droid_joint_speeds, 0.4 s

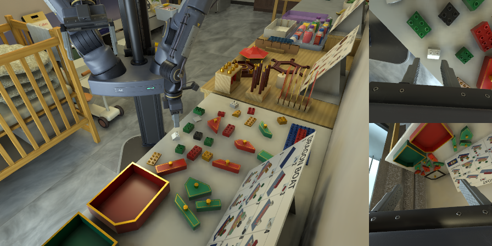R joints -13 13 27 100 -48 51 45, 493 -52 437, 63 12 -77, -19 98 0, 110. L joints 4 41 11 120 -54 34 -29, 384 163 86, 0 0 -100, 99 13 0, 39. Torso joints 544. Base. Camera 1154 158 692, -78 4 -63, 8 100 -3

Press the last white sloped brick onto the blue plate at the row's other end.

[0.00, 0.00, 0.00, 0.00, 0.00, 0.00, 0.00, 0.00, -0.12, 0.37, -0.28, -0.11, -0.32, -0.32, 0.29, 0.64, 0.000, 0.000, 0.000, 0.000]
